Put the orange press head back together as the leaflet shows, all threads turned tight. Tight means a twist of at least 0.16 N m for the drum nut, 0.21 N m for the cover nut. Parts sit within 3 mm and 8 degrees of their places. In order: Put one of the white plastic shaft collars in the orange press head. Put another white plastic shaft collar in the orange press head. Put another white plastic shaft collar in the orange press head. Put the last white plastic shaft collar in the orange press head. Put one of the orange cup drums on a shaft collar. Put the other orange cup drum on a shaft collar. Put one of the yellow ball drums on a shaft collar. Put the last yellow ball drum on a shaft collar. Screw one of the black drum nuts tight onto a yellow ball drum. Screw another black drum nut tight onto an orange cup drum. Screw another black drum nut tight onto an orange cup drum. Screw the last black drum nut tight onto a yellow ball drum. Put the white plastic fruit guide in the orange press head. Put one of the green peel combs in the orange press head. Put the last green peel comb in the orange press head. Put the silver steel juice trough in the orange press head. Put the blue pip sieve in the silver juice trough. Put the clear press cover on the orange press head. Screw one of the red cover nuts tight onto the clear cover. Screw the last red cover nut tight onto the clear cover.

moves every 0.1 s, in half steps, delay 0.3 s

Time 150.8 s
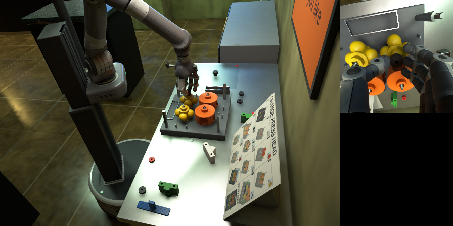C539 R499678513502600502547497588027t500474676i530522677m500524678r470523678e422547512

R494504539497498501500t500501499i500504500m500505500r500504500
R503502544t500500499i500505500m500506500r500505500
R517500541i500504500m500503500r500504500
R531498534t500503499
R541500514
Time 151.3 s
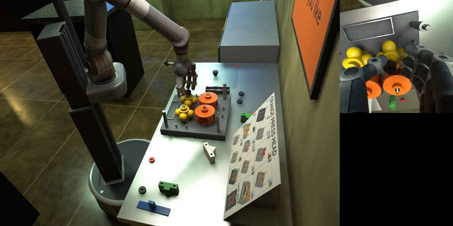C539 R497679521500600500548500588037t500467677i530525678m500527678r470525678e422546516

R546500494t500503499e530520479
R539500475
R529502464t500498500
R514502459t500495501
R500502458t500493502
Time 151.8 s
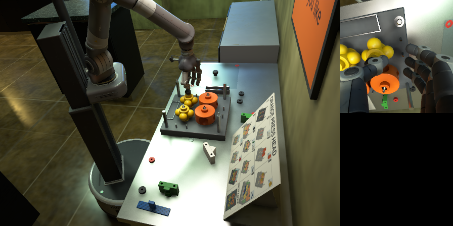C539 R507678525500600500548500588032t500473675i530528678m500529678r470528678e429550513

R481502462t500492502
R466502472t500490503
R458502488t500490502
R452502505t500491502
R459500519
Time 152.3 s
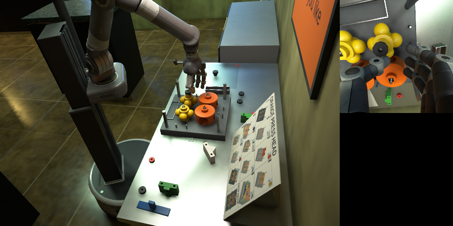C539 R508678516501600500547500588033t500473674i530528678m500529678r470528678e427550510

R470500529t500501500
R482500536
R496500540t500504499
R516500538t500505499
R530500531t500506499
